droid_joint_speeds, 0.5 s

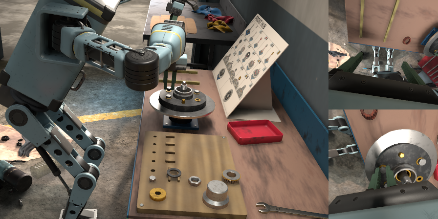R joints 114 46 -80 124 -90 97 168, 416 -181 106, 1 0 -100, 100 -1 1, 16. L joints 133 56 -87 110 -57 95 -121, 420 226 209, -24 -27 -93, 5 -96 27, 110. Torso joints 380. Base. Camera 346 -1474 654, 4 89 -45, 100 -1 7

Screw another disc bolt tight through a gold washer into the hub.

[0.00, 0.00, 0.00, 0.00, 0.00, 0.00, -0.03, 0.72, 0.00, 0.00, 0.00, 0.00, 0.00, 0.00, 0.00, 0.00, 0.000, 0.000, 0.000, 0.000]
